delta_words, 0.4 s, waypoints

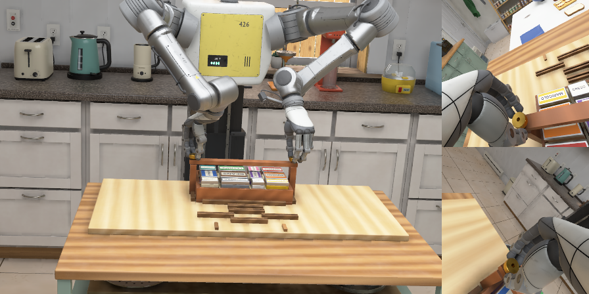R -47 575 1961, 1 100 0, -51 0 86, 21, tips 15 32 134, 26 69 136, 7 68 136, -10 44 71. L 248 576 1982, -1 100 0, -41 -1 91, 25, tips 15 -28 134, 26 -70 135, 7 -69 135, -11 -44 71. Base. Camera 715, 1 27 96, 100 -5 0

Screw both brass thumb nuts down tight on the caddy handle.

R left 1 away 1 cw 2 close 17t501512497i498490497m499493497r499500497 L left 2 up 2 cw 3 tipright 1 close 20t501486497i499506499m500505498r500500498 B500500500
